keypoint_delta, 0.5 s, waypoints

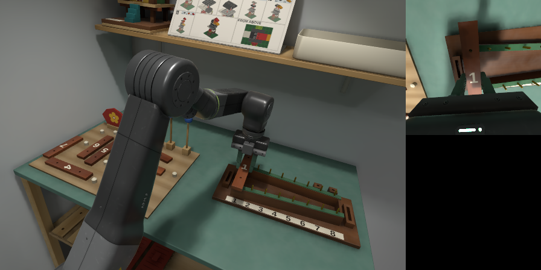R 188 506 660, -1 100 0, 93 1 -36, 33. Base. Camera 606, 5 51 86, 100 -9 0

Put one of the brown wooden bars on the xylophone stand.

R500512500509500496491500504 B500500500
